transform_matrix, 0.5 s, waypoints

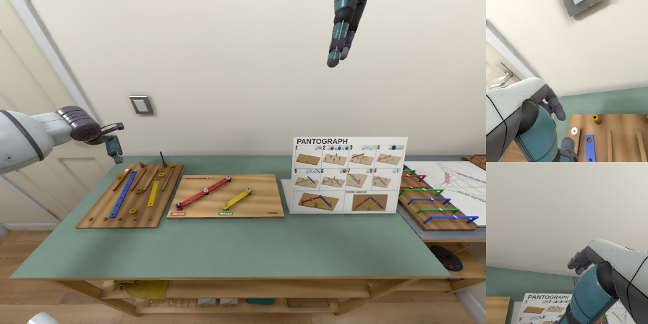R 689 -14 528, 0 0 -100, 99 -11 0, 119, tips 21 -14 152, 30 130 154, 6 130 155. L 560 753 119, 2 -2 -100, -61 -79 0, 21, tips 24 -29 133, 25 -86 136, 8 -54 93. Base. Camera 210 30 570, 72 27 -63, 35 -94 0
right matrix: 0.111 0.994 -0.001 0.689 0.994 -0.111 -0.003 -0.014 -0.003 -0.001 -1.000 0.528; gripper: 0.119; thumb: 0.021 -0.014 0.152; index: 0.030 0.130 0.154; middle: 0.006 0.130 0.155
left matrix: 0.794 -0.608 0.016 0.560 -0.608 -0.794 -0.015 0.753 0.022 0.002 -1.000 0.119; gripper: 0.021; thumb: 0.024 -0.029 0.133; index: 0.025 -0.086 0.136; middle: 0.008 -0.054 0.093
base: 0.000 0.000 0.000

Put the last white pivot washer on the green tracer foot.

right matrix: 0.108 0.994 0.000 0.689 0.994 -0.108 -0.003 -0.014 -0.003 0.001 -1.000 0.528
left matrix: 0.357 -0.934 0.022 0.571 -0.931 -0.358 -0.073 0.781 0.076 0.006 -0.997 0.119; gripper: 0.012; thumb: 0.025 -0.035 0.134; index: 0.026 -0.080 0.135
